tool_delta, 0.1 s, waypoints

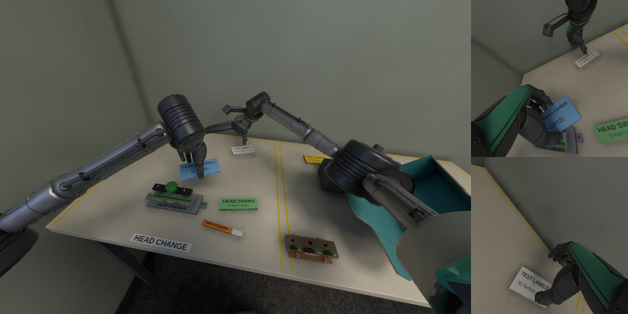R 45 386 611, 0 100 1, -21 -1 98, 76, tips 15 1 125, 21 92 125, 4 92 125, -12 93 122, -27 94 107. L -91 311 332, 0 100 2, 26 2 -97, 51, tips 15 -7 124, 21 -73 126, 4 -73 125, -13 -73 122, -28 -68 109. Base. Head -15 32. Camera 1284, 3 64 77, 100 -4 0

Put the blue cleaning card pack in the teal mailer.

R497487545500501502501t500500500i500500500m500501500r500499500l500500500 L500500501500500500486t500483499i500510498m500505499r500502499l500500500 B500500500
